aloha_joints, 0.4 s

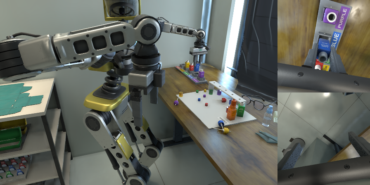R joints 33 101 -15 128 -71 98 -146, 282 -370 287, 0 0 -100, 0 100 0, 110. L joints 104 99 -115 84 -91 78 -68, 292 608 108, 0 0 -100, -81 -59 0, 27. Torso joints 387. Base. Camera 451 -810 569, -36 82 -44, 92 38 -3
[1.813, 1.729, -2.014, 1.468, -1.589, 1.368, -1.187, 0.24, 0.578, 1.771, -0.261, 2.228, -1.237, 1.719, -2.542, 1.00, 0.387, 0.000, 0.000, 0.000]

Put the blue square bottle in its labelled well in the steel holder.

[1.796, 1.717, -2.036, 1.461, -1.578, 1.327, -1.187, 0.00, 0.576, 1.770, -0.259, 2.228, -1.237, 1.720, -2.541, 1.00, 0.387, 0.000, 0.000, 0.000]
